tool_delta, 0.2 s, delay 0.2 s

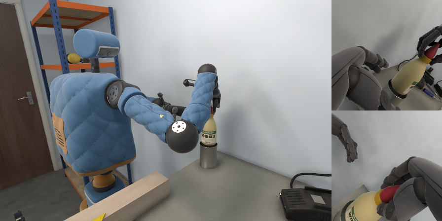R 190 252 818, 0 100 3, 48 -3 88, 24, tips 16 28 123, 25 69 125, 6 68 124, -14 43 56. L 83 317 943, 20 34 -92, -98 1 -21, 96, tips 17 9 123, 29 -102 125, 6 -103 124, -18 -103 121. Camera 522, -1 27 96, 100 5 0

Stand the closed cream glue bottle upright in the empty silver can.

R500499543500500500485t506539482i498475491m500481492r500500500 L500500500500500500499t500500500i500499500m500500500r500500500
